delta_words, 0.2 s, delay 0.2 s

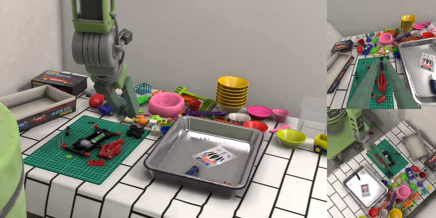R -70 491 1072, 14 71 69, 96 9 -28, 10. Camera 602, 2 42 91, 100 -5 0

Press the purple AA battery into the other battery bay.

R left 66 down 11 away 15 tipnear 4 cw 9 tipright 3 close 10
